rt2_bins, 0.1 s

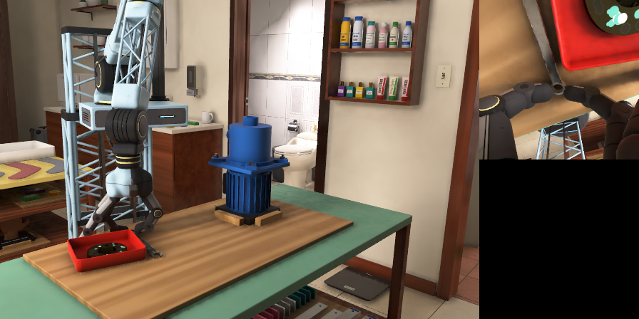R 631 -131 818, 0 1 -100, -24 -97 -1, 14, tips 0 -21 157, 30 117 163, 0 16 159, -30 108 170. Base. Camera 1687 -441 1240, -84 50 -21, 51 86 2

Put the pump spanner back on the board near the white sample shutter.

0 129 137 128 128 128 128 255 128 129 127 128 127 129 128 127 127 128 125 129 128 128 128
